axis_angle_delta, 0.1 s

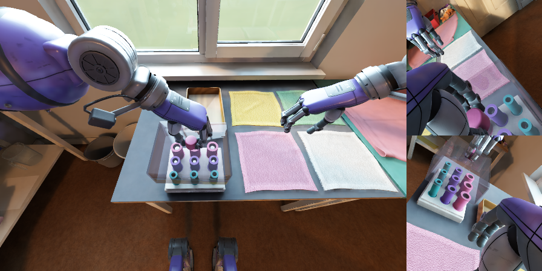R 411 -266 199, 0 0 -100, 20 98 0, 46, tips 15 17 125, 23 77 126, 6 77 125, -10 40 66. L 365 30 203, 0 0 -100, -1 100 0, 21, tips 15 -27 124, 25 -62 126, 6 -64 125, -11 -43 56. Base. Head 0 55. Camera 182 0 493, 57 0 -82, 0 -100 0

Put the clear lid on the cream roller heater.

right gripper: 4.5; thumb: 0.0 0.0 0.0; middle: 0.0 -0.1 0.0; ring: 0.0 0.0 0.0
left position: 0.1 0.0 -0.3; rotation: -0.58 0.58 0.58 0.9; gripper: 0.6; thumb: 0.5 -3.0 -1.1; index: -0.4 1.7 -0.6; middle: -0.1 1.2 -0.6; ring: 0.0 0.0 0.0
base: 0.0 0.0 0.0
head: -0.2 0.0
